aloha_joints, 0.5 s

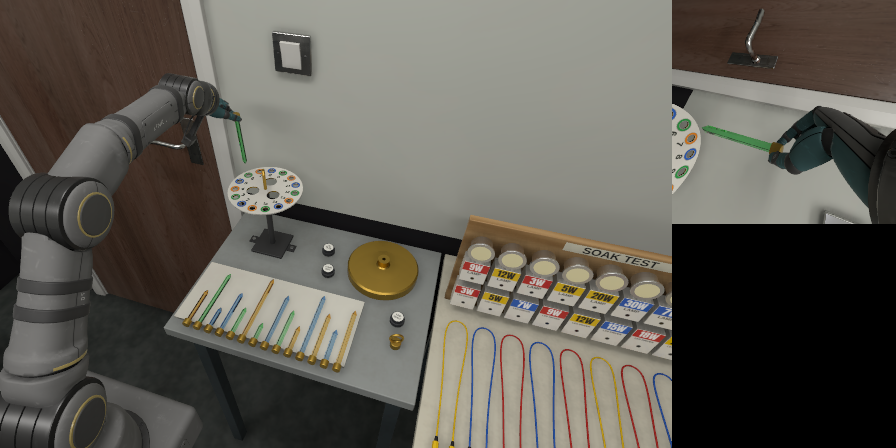R joints -10 33 -4 63 7 25 -65, 711 66 369, 59 -44 -68, 62 78 4, 2, tips 13 28 104, 13 52 105, 4 34 54. Torso joints 579. Base. Camera -36 -402 847, 69 21 -69, 30 -95 1
[-0.168, 0.582, -0.075, 1.093, 0.121, 0.444, -1.128, 0.02, 0.013, 0.028, 0.104, 0.013, 0.052, 0.105, 0.004, 0.034, 0.054, 0.579, 0.000, 0.000, 0.000]

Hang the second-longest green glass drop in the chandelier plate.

[-0.173, 0.593, -0.080, 1.134, 0.092, 0.388, -1.159, 0.00, 0.016, 0.056, 0.091, 0.018, 0.024, 0.091, 0.004, 0.034, 0.054, 0.579, 0.000, 0.000, 0.000]
